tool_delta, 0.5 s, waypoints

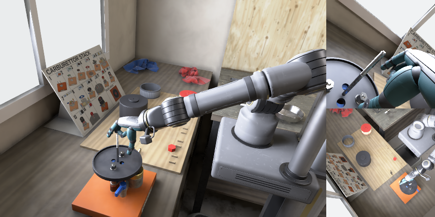R -87 438 548, -28 96 3, -80 -25 55, 48, tips 13 -1 105, 13 83 106, 5 37 63. Base. Camera 1430, 4 49 87, 100 -9 0

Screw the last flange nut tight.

R502496496509501492468t500522500i500477500m500500500 B500500500
